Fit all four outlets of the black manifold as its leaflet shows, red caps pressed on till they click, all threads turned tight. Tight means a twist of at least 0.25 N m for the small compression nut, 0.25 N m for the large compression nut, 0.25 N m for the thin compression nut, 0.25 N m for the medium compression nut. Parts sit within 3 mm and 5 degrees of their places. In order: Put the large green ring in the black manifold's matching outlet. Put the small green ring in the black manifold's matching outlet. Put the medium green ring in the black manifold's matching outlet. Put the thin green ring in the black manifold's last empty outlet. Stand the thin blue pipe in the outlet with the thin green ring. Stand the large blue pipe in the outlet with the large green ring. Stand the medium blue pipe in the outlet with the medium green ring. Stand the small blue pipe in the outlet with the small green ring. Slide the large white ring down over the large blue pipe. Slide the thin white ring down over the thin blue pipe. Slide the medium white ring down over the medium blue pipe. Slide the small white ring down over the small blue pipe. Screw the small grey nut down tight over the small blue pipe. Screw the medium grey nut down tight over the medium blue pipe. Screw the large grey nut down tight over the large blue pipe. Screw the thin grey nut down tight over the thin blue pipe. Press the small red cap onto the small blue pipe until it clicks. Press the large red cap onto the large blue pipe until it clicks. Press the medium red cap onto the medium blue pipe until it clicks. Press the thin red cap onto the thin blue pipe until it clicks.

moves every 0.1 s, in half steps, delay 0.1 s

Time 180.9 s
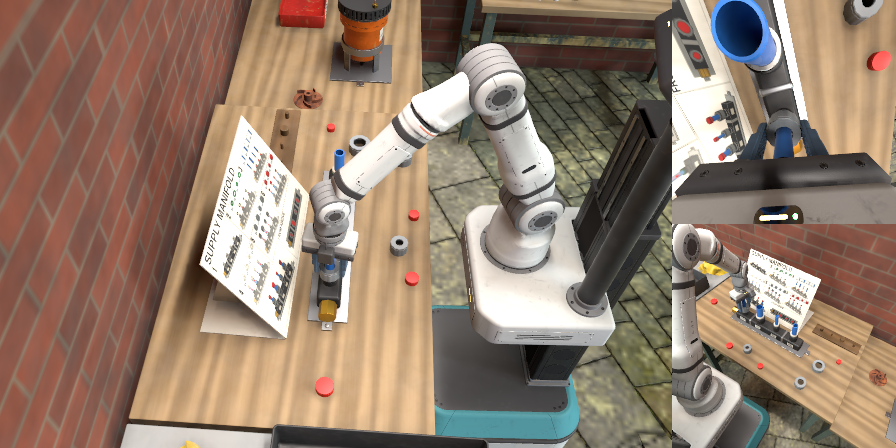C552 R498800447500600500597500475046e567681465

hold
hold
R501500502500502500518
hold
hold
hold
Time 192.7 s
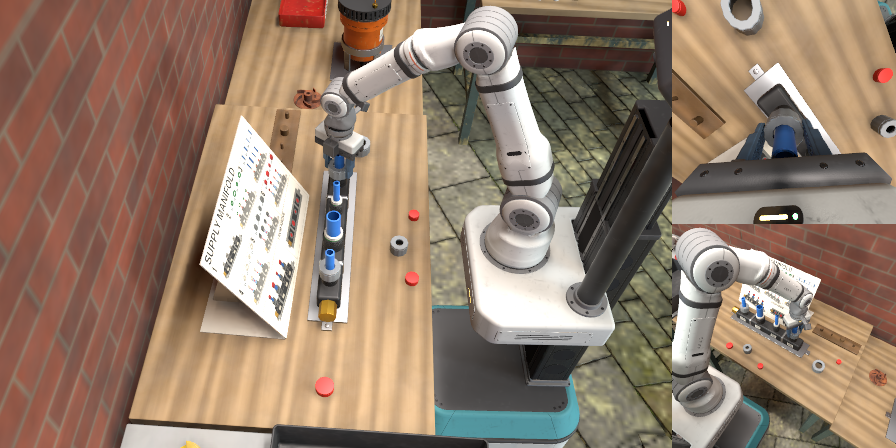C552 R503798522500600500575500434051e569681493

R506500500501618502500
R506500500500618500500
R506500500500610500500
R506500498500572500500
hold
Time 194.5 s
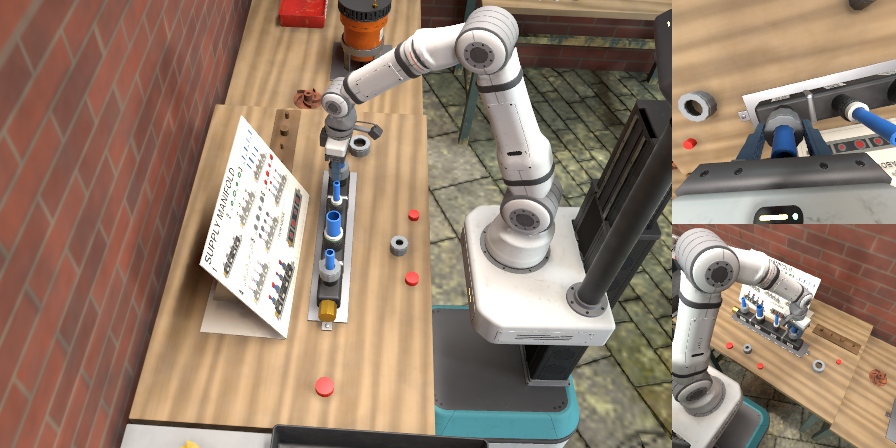C552 R503798522499600500479500402051e569681493

hold
hold
R502498499500472500500
R506500498501428498500
R506500498501396498500
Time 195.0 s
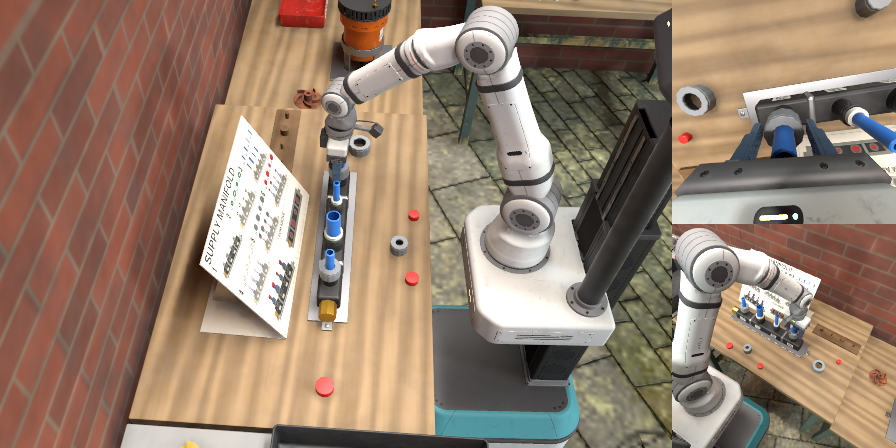C552 R503798522499600500493500400061e569681493

R502500499500386500500
R501500502500386500500
R500500500500386500500
R500500500500384500500
R500500500500384500500
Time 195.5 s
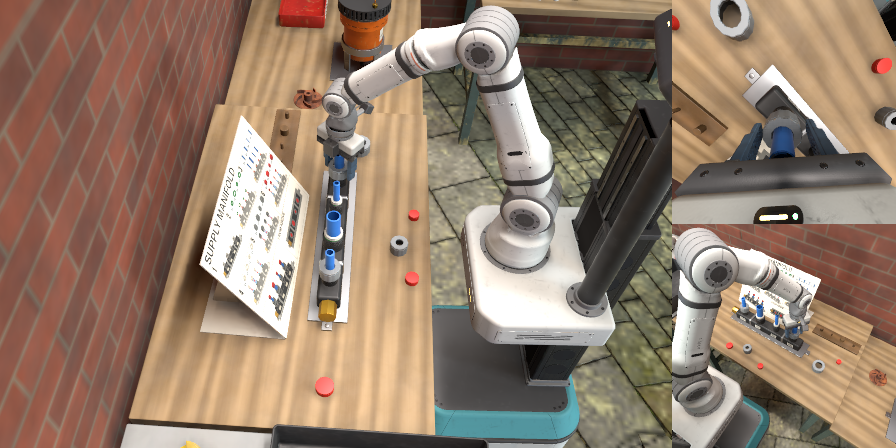C552 R504798522500600500582500443061e570681493

R500498500500386500500
R500498500499386498500
R500500500499386498500
R500500500500386500500
R500500500500386500500
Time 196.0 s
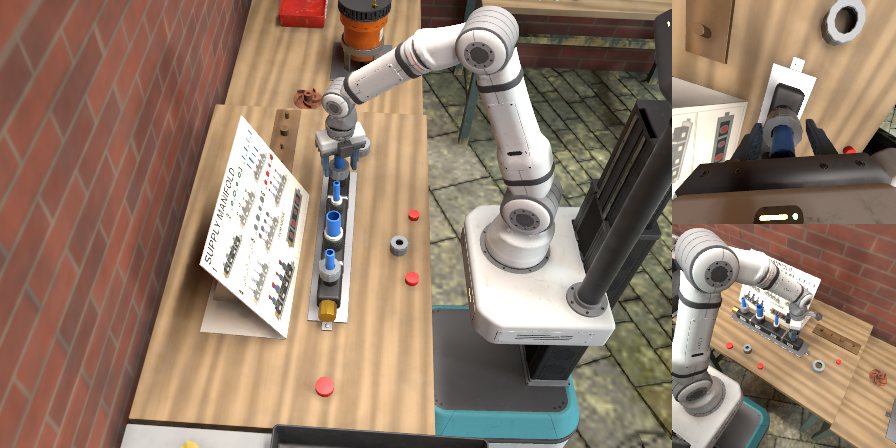C552 R504798522500600500591500542061e569681493

R500500500500384500500
R500500500500384500500
R500500500500386500500
R502500499500386500500
R500500500500384500500
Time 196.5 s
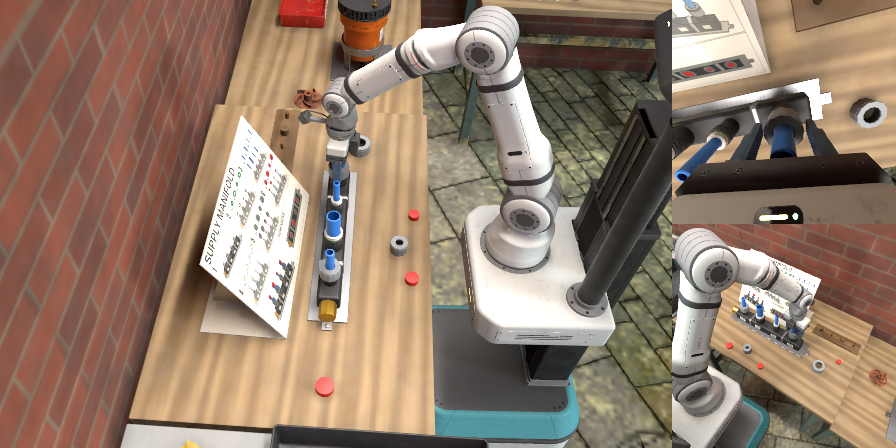C552 R504798522500600500509500600061e570681493

R500498500502384499500
R500498500502386499500
R500500500500386500500
R500500500500386500500
R500500500500386500500
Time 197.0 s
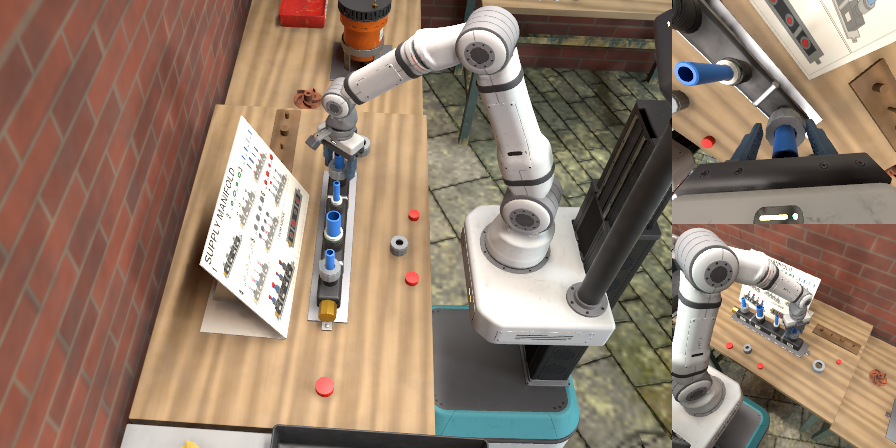C552 R504798522500600500418500558061e570681493

R500500500500386500500
R500500500500384500500
R500500500500384500500
R502498499500386500500
R500500500500386500500
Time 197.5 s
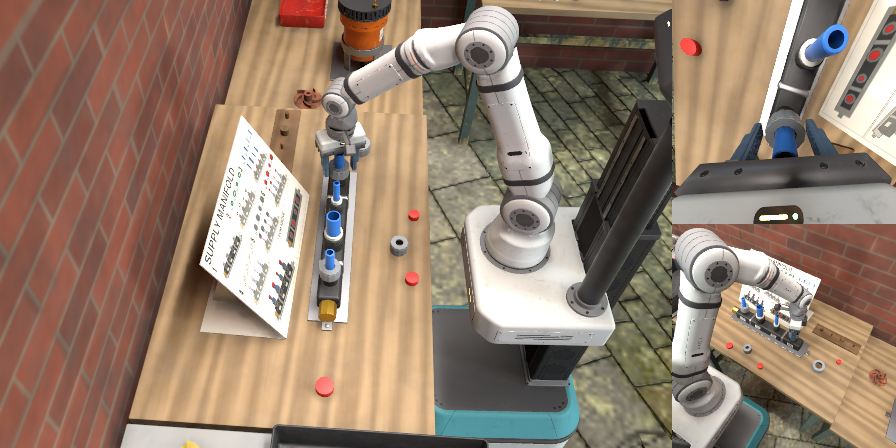C552 R504798522500600500409500458061e570681493

R500500500500414500500
R500500500500458500500
hold
hold
R500500500500502500485
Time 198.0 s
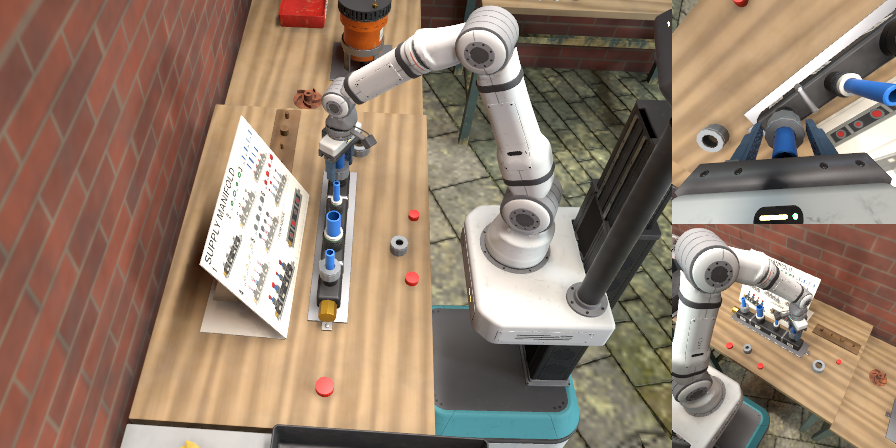C552 R504798522500600500440500420061e569681493

hold
hold
hold
hold
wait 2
R502500501500528500500
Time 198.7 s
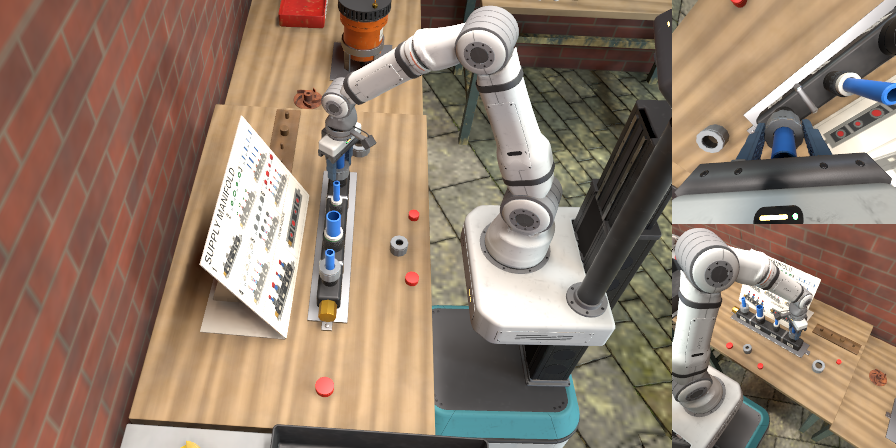C552 R504798522500600500440500420051e569681493

R502500501500574500500
R502500501500606500500
R502500501500616500500
R503500503500616500500
R503500503500616500500
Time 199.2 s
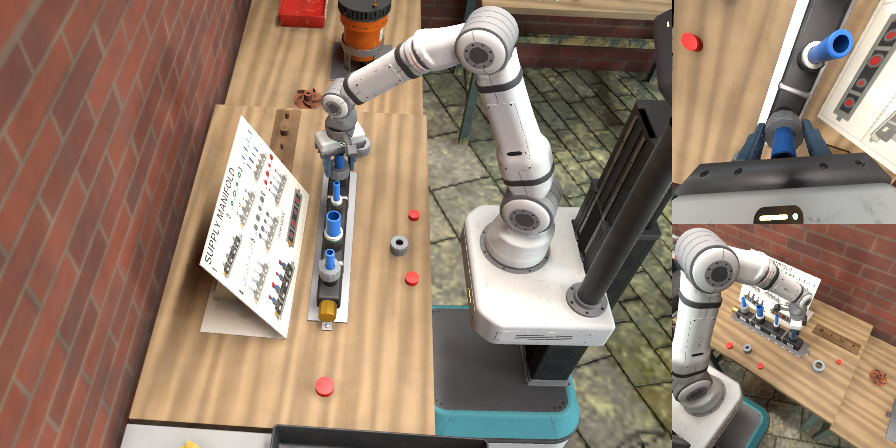C552 R503798522500600500404500473051e569681493

R505500503500616500500
R505500503500616500500
R505500503500618500500
R507500502500618500500
R507500502500616500500
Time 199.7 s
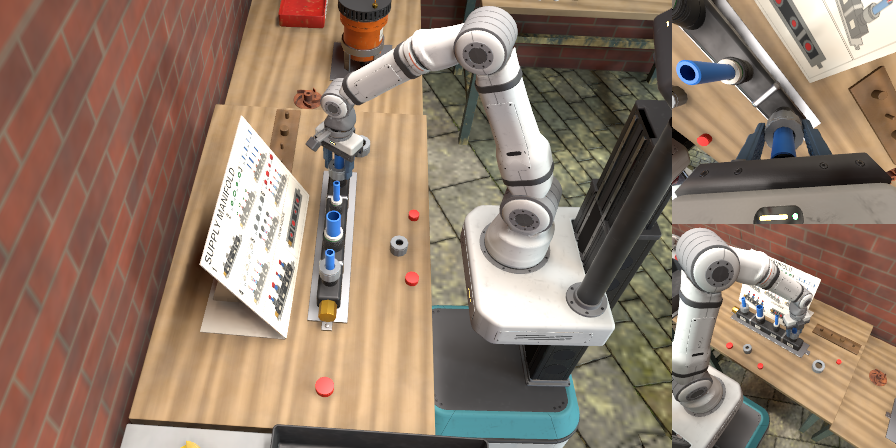C552 R503798522500600500428500570051e569681493

R509500502500616500500
R508500500500618500500
R508500500500618500500
R508500500499616498500
R508500498499616498500
